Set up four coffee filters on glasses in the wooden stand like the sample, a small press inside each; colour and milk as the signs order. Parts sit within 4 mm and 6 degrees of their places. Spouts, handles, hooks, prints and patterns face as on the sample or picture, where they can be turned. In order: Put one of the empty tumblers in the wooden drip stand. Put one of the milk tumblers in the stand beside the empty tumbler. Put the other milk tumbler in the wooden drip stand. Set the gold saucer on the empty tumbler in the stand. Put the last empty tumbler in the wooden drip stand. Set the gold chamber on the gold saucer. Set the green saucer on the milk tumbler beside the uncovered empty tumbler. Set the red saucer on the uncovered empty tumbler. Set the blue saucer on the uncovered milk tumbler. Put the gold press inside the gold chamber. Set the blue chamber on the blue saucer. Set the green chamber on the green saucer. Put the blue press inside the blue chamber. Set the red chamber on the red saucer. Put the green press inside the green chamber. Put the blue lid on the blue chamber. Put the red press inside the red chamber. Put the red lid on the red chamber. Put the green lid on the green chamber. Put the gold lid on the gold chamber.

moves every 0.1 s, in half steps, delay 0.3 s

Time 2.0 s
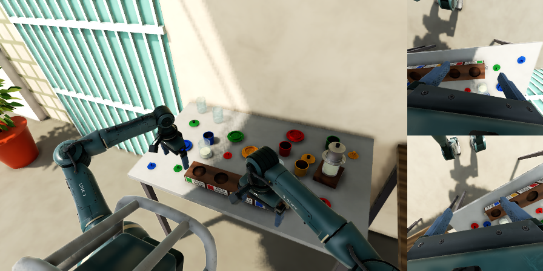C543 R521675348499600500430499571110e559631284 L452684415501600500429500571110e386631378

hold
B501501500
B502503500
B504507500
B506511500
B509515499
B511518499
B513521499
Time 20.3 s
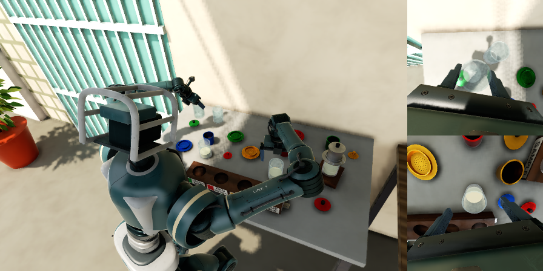C543 R553717432501600500596499472110e554650357 L468711540536586536572499431061e378654496

L544476393500518500500e533472500
L546478392498518500500
L546480392498516500500
L546484392500516500500
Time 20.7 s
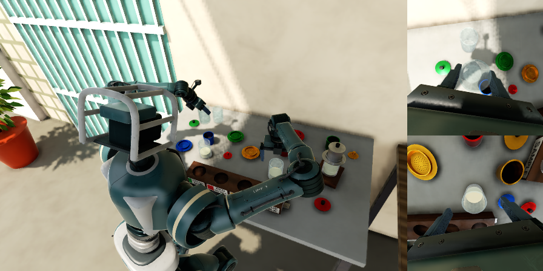C543 R553717432501600500596499472110e554650357 L479703515540587531562499422061e382649496

L546486390500518500500e562466495
L546490390500518500500e569462490
L546492390500518500500
L546498390500518500500
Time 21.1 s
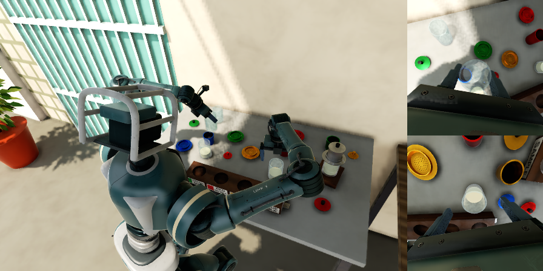C543 R553717432501600500596499472110e553650357 L488699492543587526553499415061e392643496

L546500390498518500500
L546504390498516500500e587478475
L546508390500516500500e590480468
L546514392500518500500e591486462
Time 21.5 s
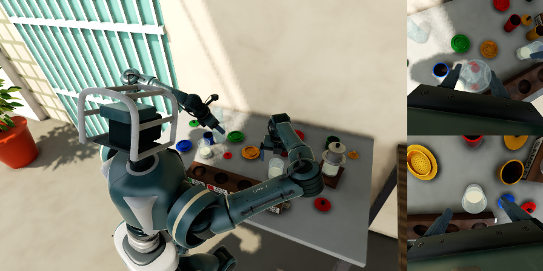C543 R553717432501600500596499472110e553650357 L496698472545587521543500410061e408636493

L544520393500518500500e592494458
L544526393500516498500e591500454
L543532395500516498500e589508450
L540538404498516500500e582516449
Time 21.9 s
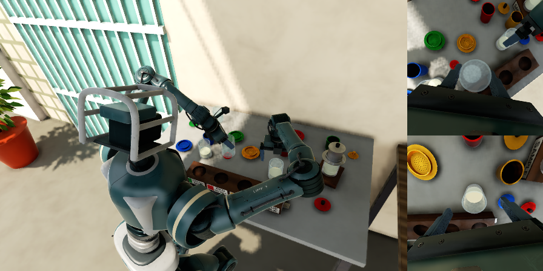C543 R553717432501600500596499472110e553650357 L505699449547587515532500405061e427632487

L536540413498514500500
L527534434500510500500
L519526456500508498500
L509514480
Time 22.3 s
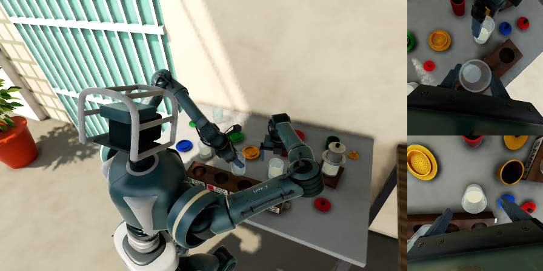C543 R553717432501600500596499472110e553650357 L515706424548587509519499402061e446634476

L503504493
hold
hold
R498516502500500502466 L498508498
